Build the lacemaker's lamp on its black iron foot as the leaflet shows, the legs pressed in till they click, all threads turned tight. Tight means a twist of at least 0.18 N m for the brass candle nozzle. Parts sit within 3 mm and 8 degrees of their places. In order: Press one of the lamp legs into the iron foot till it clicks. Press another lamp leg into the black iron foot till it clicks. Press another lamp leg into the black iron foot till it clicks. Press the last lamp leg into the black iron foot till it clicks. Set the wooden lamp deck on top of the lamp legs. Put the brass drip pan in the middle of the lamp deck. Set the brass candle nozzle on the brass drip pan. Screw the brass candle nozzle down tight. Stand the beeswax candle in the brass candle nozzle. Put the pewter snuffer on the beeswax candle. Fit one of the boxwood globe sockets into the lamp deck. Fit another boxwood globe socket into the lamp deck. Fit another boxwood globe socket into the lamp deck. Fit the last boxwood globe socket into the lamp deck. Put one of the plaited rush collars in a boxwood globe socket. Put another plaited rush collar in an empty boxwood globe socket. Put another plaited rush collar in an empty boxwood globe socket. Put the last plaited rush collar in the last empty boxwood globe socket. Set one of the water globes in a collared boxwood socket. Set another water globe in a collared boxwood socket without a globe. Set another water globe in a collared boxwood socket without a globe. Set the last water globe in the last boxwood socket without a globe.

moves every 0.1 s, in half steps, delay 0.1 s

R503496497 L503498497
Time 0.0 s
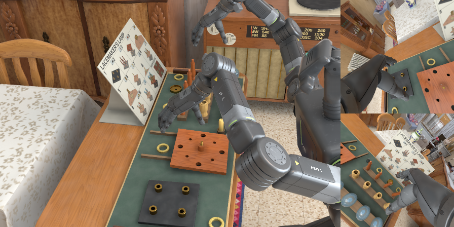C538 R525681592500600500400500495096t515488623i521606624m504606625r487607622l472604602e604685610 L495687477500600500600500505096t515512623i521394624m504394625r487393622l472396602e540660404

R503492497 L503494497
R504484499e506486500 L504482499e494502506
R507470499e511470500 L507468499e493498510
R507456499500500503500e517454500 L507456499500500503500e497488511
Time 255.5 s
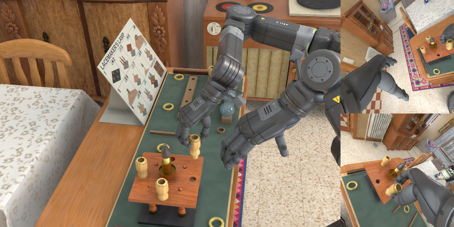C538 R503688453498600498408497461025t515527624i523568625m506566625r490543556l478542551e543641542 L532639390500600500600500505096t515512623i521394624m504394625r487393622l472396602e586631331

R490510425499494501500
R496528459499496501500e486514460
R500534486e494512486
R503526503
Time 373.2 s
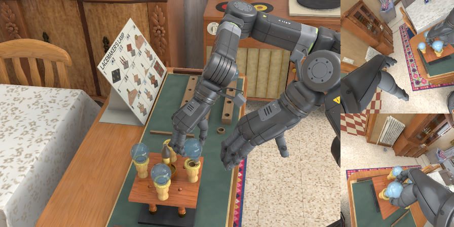C538 R501680442500600501416501446046t515515624i524576625m507575625r490543556l478542551e542631532 L532639390500600500600500505096t515512623i521394624m504394625r487393622l472396602e586631331

hold
R501498501
hold
Rt502512498
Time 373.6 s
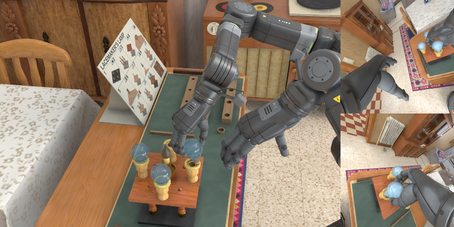C538 R501680442500600501416500446046t515515624i524576625m507575625r490543556l478542551e542631532 L532639390500600500600500505096t515512623i521394624m504394625r487393622l472396602e586631331

R504498507
hold
hold
hold
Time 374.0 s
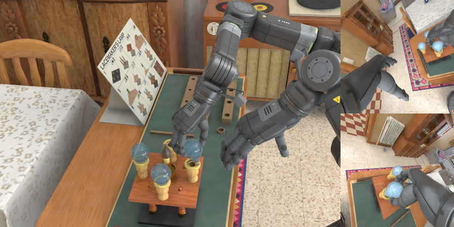C538 R501680442500600501416500446045t516515624i524577625m507575625r490543556l478542551e542631533 L532639390500600500600500505096t515512623i521394624m504394625r487393622l472396602e586631331

hold
R499500504
R497504506499500499500
hold
R501500504
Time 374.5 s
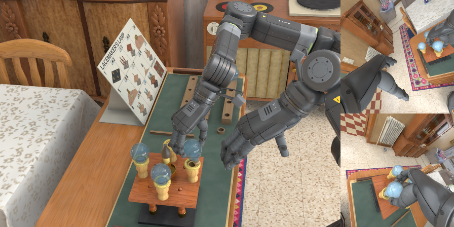C538 R500681443501600500416501446045t516515624i524577625m507575625r490543556l478542551e542632533 L532639390500600500600500505096t515512623i521394624m504394625r487393622l472396602e586631331

hold
hold
R503500503
R503504503
R503508503t500511499m499496500
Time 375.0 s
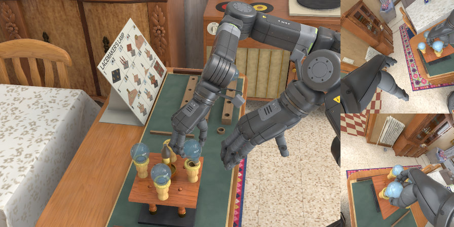C538 R500682443501600500416501446045t516515624i524577625m507575625r490543556l478542551e542633533 L532639390500600500600500505096t515512623i521394624m504394625r487393622l472396602e586631331

R503508503
hold
hold
hold
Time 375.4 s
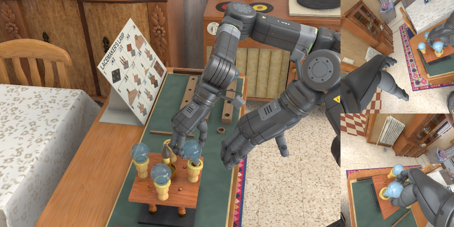C538 R500682443501600500416501446045t515515624i524577625m506575626r490543556l478542551e542633533 L532639390500600500600500505096t515512623i521394624m504394625r487393622l472396602e586631331

R501494501
R501486501
R503484503
hold
hold
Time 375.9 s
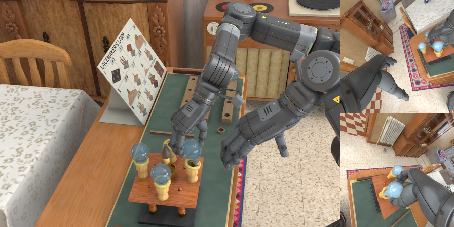C538 R500681443501600500416501446046t516515624i524577625m506575626r490543556l478542551e542632533 L532639390500600500600500505096t515512623i521394624m504394625r487393622l472396602e586631331

hold
hold
R503500500501500504500
R501500499501500507500
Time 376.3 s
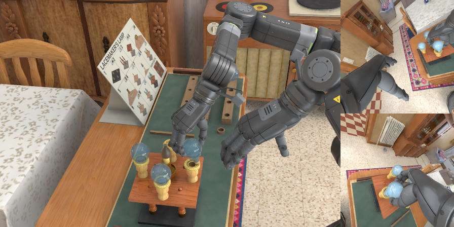C538 R500681443500600501416500446046t516515624i524577625m506575626r490543556l478542551e542632533 L532639390500600500600500505096t515512623i521394624m504394625r487393622l472396602e586631331

R503500500
hold
R503498503
hold
R503502503e501494499
